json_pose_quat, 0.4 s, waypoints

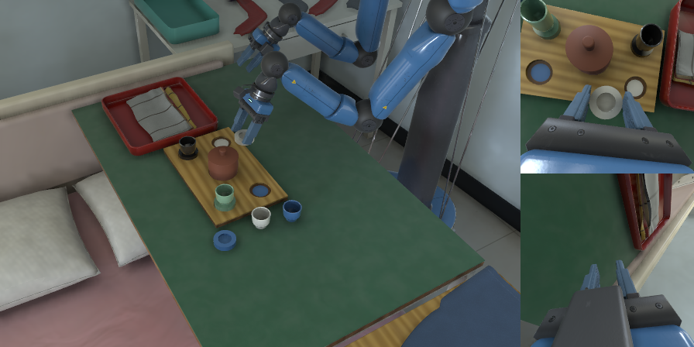R 502 -235 87, 67 0 -75, 75 0 67, 33. L 598 132 89, 44 12 -89, 26 -97 0, 57. Base. Camera 884 1376 1097, -20 -71 -67, -97 25 2
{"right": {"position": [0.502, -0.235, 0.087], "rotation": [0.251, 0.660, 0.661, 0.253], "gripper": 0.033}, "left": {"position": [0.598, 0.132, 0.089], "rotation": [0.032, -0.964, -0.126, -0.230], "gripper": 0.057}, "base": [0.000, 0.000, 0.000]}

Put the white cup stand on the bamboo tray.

{"left": {"position": [0.633, 0.084, 0.078], "rotation": [0.022, -0.968, -0.092, -0.231], "gripper": 0.051}}
